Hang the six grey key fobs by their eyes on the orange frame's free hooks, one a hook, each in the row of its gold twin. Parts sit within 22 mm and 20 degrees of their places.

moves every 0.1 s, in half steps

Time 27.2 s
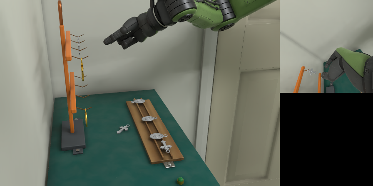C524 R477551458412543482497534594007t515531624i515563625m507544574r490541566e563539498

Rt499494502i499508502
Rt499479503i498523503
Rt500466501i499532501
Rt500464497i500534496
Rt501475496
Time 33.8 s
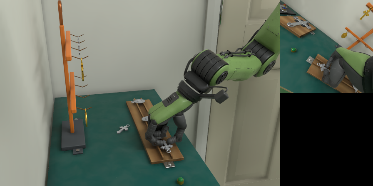C524 R514606413498600502402499482002t517534606i519557608m506544574r490541566e587568473

Rm500500497
Rt500506497i501494497m500500497r500500497
R500500500m500500497r500500497
R500498500m500500497
R500494500t500506497m500500497r500500497
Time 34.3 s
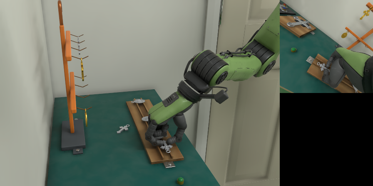C524 R514606413498600502402499482001t518534606i519557608m507544569r490541561e587568473

R500486500
R500478500500500502500m500500497r500501497
R500472500500502502500
R500470500502502500500
R500474500m500500497r500501498
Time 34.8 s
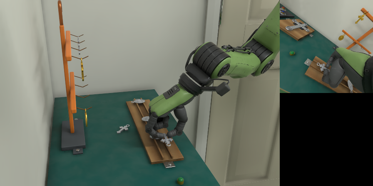C524 R514601413497600503402498483001t518534606i519557608m507544565r490542557e585567473

hold
R500498500500500500500
hold
hold
R498484502498504502500
R492470507495510503500
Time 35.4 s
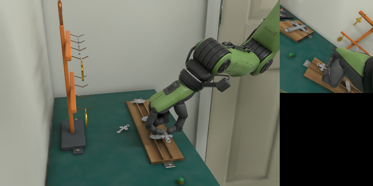C524 R513598413497600503401497484001t518534606i519557608m507544563r490542556e585567473

R485466511493518505500
R478470518489524504500
R474470519485528505500
R473468523485532505500
R473468523483532505500
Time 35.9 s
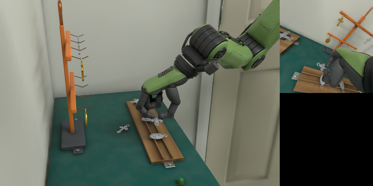C524 R507589418492599493401493507001t518534606i519557608m507544563r490542556e580564477

R471468523482532507500
R472468525482532507500
R472468525482532507500
R473468523482530508500
R475468523482530508500
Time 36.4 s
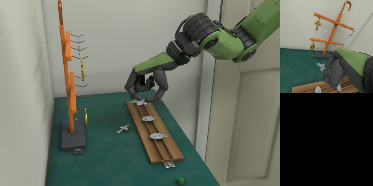C524 R499581423482596479408491537001t518534606i519557608m507544563r490542556e574559481

R475468523482530508500
R475468523482530508500
R475468523480530510500
R475468523480530510500
R475470523480530510500
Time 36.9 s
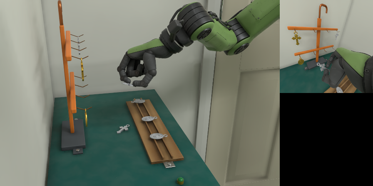C524 R492572429467589469423493563001t518534606i519557608m507544563r490542556e570554485

R475470523480528510500
R475468521479528512500
R475468521479528512500
R477470524477528512500
R477470524477528512500
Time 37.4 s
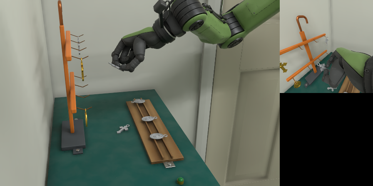C524 R484563434449578463442501582001t518534606i519557608m507544563r490542556e566550487

R477470522477526512500
R477470522477526514500
R477470522477524514500
R477472520477524514500
R480474518479522512500
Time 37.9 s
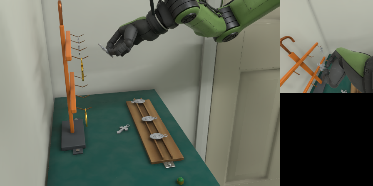C524 R477555440432562462462515591001t518534606i519557608m507544563r490542556e563546490

R479480514482518508500
R472492506489510506500
R469504500493504503500
R480506498
R494502499500500500500
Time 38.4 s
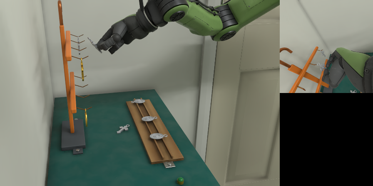C524 R471553442426556461469523592001t518534606i519557608m507544563r490542556e561544487

hold
hold
hold
R492502498500500500500
R486504499
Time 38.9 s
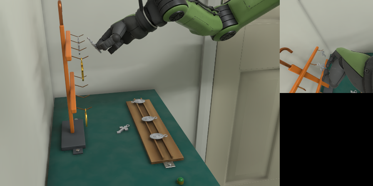C524 R470553442426555461469523592001t518534606i519557608m507544563r490542556e561544487

R484506497
R484506497500498498500
R486506497
R488504498498500500500
hold
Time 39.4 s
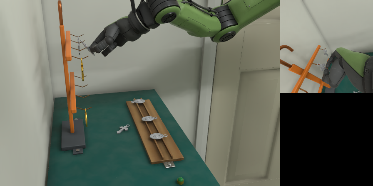C524 R466555441427556460469524592001t518534606i519557608m507544563r490542556e560545484

R498500498
hold
hold
Rt500505497i501496498m500501500r500501500
Rt500502499i500498499r500501500
Rt500499500i500501500m500499500r500499500
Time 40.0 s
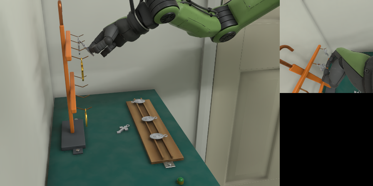C524 R466555441427556460469525592002t517534606i519557608m507545563r490543556e560545484

Rt500497500i500502500m500499500r500499500
Rt500495502i499504500
Rt500496500i499506500m500500503r500499503
Ri499505500m500500506r500499505
Rm500501507r500498506
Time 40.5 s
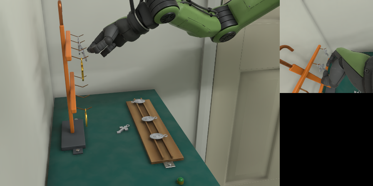C524 R466555441427556460469525592009t517529606i518563608m507543566r490541558e560545484

Rm500500506r500499506
R500500500i500501500m500500506r500499505
hold
Rr500500502
hold
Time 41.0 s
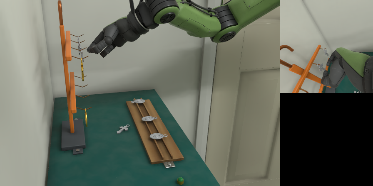C524 R466555441427556460469525592010t517529606i518564608m507543574r490540565e560545484

hold
hold
R522498504502500500500t499495501i499505500
R543502509506502499500t499492502i499508500
R545520518512502492500i499507500
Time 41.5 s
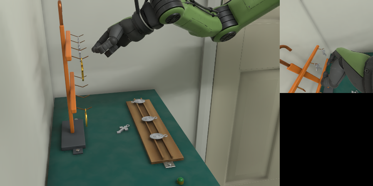C524 R470555442427557462469523592016t517525607i517568608m507544574r490540566e562545487

R536540524518502483500t500496499
R532558525523502476500
R531564527524500472500t500500499
R533566529525500470500
R535566530523500468500
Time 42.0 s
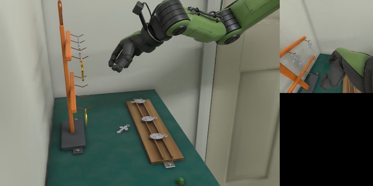C524 R480571450441577476473510596021t517521606i517572608m507544574r490540566e565548488

R535566530523500468500
R535566530521498468500
R535566530519498467500
R535564530519500467500
R533560527517500469500
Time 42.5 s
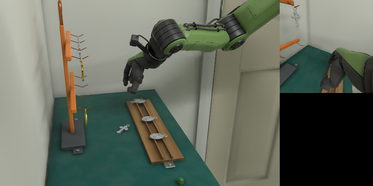C524 R490589458468594492474499597021t517521607i517572608m507544574r490540566e568552486

R530552525514498472500
R526542522511498476500
R519532516508500481500
R511518508
hold
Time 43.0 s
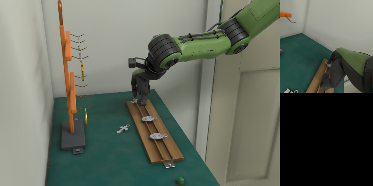C524 R497600464486599500473496596021t517521607i517572608m507544574r490540566e570554484

R502500500500500500500
R500498500
hold
hold
B500500496
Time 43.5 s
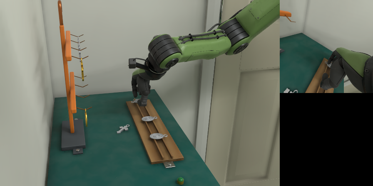C524 R497600464486599500472496596021t517521607i517572608m507544574r490540566e570554484

B500500484
B500500472
B500500471
B500500484
hold
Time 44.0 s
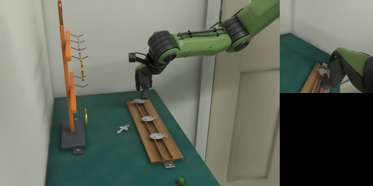C524 R499600476486599501480496598021t517521607i517572608m507544574r490540566e573554491

hold
hold
hold
hold
R500514500
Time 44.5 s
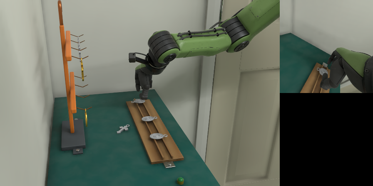C524 R499600476486599501479496598021t517521607i517572608m507544574r490540566e573554491

R500526500498500500500
R500528502
R500524502498500500500
R500520500
R500514498498498500500
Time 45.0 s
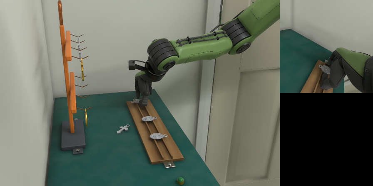C524 R499606476487599499479498598021t517521607i517572608m507544574r490540566e574556490

R500506498
R500502500500500500500
hold
hold
Rt501504500i501496500
Rt501505500i501495500
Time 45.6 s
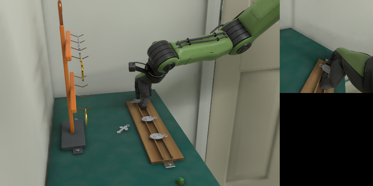C524 R499607476487599499479498598021t517522607i517572608m507544574r490540566e574556489

Ri501495500
Rt500503500i500495500
Ri500495500
Rt500501500i500495500
Rt500498499i500499499
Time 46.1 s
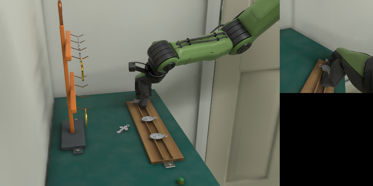C524 R499607476487599499479498598012t517526607i517564608m507544574r490540566e574556489

Rt500501498i500498498m500500499r500500499
Rt500503498i501497498m500500497r500500497
Rt500504499
Rt500504499i500496499m500500497r500500497
R502496500i500496499m500500497r500500497
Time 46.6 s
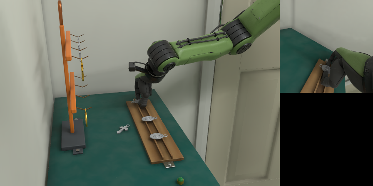C524 R499607476487599499479498598011t517528606i518564607m507544571r490540563e574556489

R500492500t500503499i500495499m500500497
R500482500502500500500m500500497r500500497
R500474498i501494498m500500497r500501497
R500470498502500500500
R500470500502500500500m500500497r500501498
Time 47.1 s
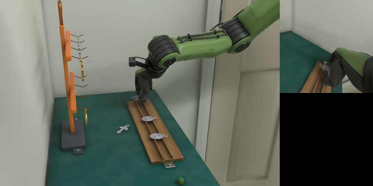C524 R499602476487599501479497598010t518529606i518564608m507544566r490541558e573555490

R500480500502500500500
Rm500500497r500501498
hold
hold
R496486497499502506500m500501499r500501499
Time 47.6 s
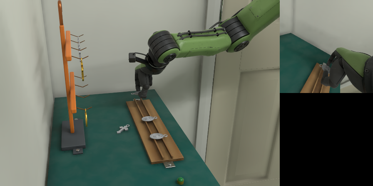C524 R499600476486599502479496598010t518529606i518564608m507544563r490542556e573554491

R489472494498502512500
R481472489494502517500
R474478484489504523500
R468480480486504528500
R465480477484504530500
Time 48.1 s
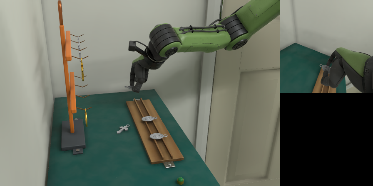C524 R492593472469595495482500598010t518529606i518564608m507545562r490543555e572553492

R465480479482504532500
R463478479480504532500
R463476477480502530500
R465476477478502529500
R467478477476504529500
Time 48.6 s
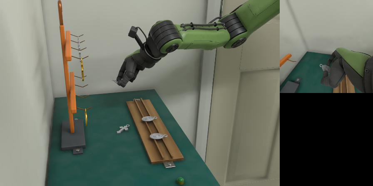C524 R481587466444580479483513598010t518529606i518564608m507545562r490543555e572552494

R467478477474504527500
R466478479474502525500
R466478479474502525500
R468482482477500521500
R470486484479500517500
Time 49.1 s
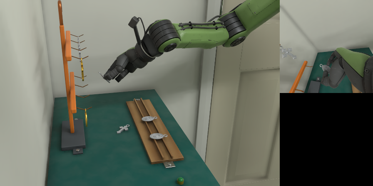C524 R471580459427559465481532593010t518529606i518564608m507545562r490543555e571551495

R470496486486500510500
R469504488492500503500
R479506493
hold
hold
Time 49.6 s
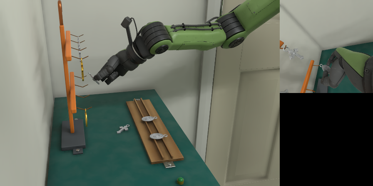C524 R465580457425553461479538590010t518529606i518564608m507545562r490543555e569551491

hold
hold
R494502499
R490504499500498500500
R488506498
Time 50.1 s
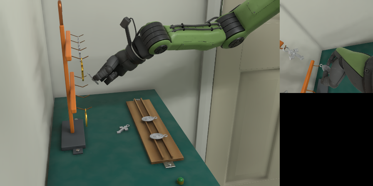C524 R464581457425553460479538590010t518529606i518564608m507545562r490543555e569551490

R490508501
R490508501
R488506498498500500500
R490502497
R492502497
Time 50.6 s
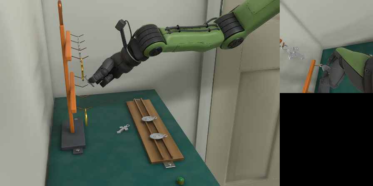C524 R461582457425553459479539590010t518529606i518564608m507545562r490543555e567551487

R496502497
hold
hold
Rt500501499i501495497
Rt500501500i500498499
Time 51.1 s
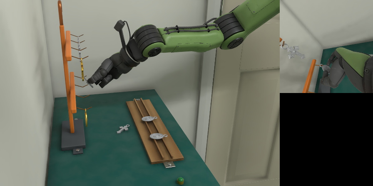C524 R461583456426553459478539590011t518529606i518564608m507545562r490543555e567551487

Rt500499500i500501500
Rt500498500i500502500
Rt499496500i499504500
Rt499495500i499506500m500500501r500500501
Rt499495500i499506500m500499505r500498505
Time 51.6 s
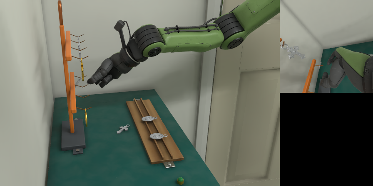C524 R461583456426553459478539590018t517524607i517569608m507545563r490543556e567551487

Rm500498507r500498507
Rm500498508r500498508
Rm500500506
R502500500m499501505r500500504
R520498503502500500500r500500502
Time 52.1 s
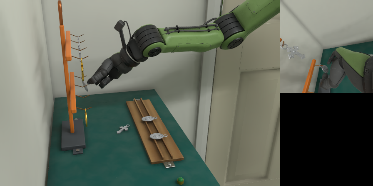C524 R461583456426553459478539590021t517522607i517572608m506543573r490540565e567551487

R539496507
R559494514502502502500m500500501
R571492516501502504500
R569492513
R557494510502500502500
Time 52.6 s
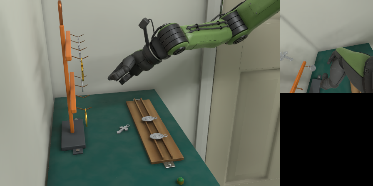C524 R477581460424552461479537591021t517522607i517572608m506543574r490540566e575551501

R534498505
hold
hold
hold
hold
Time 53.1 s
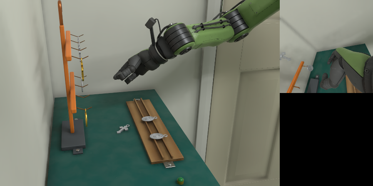C524 R480581461424552461478536591021t517522607i517572608m506543574r490540566e577550504

hold
B500500503
B500500513
B500500530
B500500546
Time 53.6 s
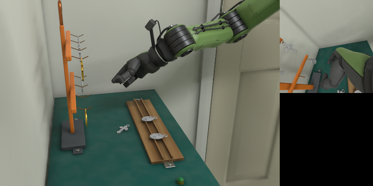C524 R479581450426551457473536589021t517522607i517572608m506543574r490540566e574550501

R501498496 B500500558
R501498496 B500500566
B500500569
R501500498 B500500568
B500500562
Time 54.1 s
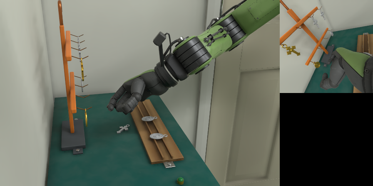C524 R484581403439552440452536580021t517522607i517572608m506543574r490540566e564550477

B500500552
R501500503 B500500538
B500500523
R501500503
R500500504
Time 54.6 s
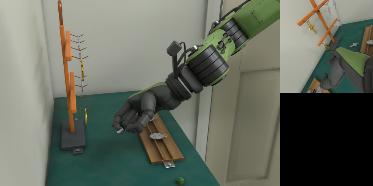C524 R489581386445552434444536575021t517522607i517572608m506543574r490540566e560550464

hold
hold
hold
hold
hold
